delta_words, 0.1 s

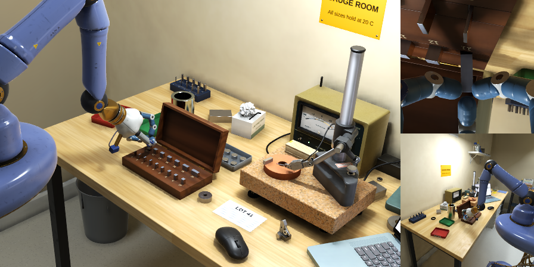R -120 882 1559, 60 69 42, -42 -17 89, 9, tips 0 -14 133, 12 7 133, -8 4 130. Base. Camera 942, 2 48 87, 100 -3 0

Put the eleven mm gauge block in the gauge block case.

R right 2 down 1 near 1 tipaway 3 cw 1 tipleft 2 close 9t500503498i496495497m500500500 B500500500
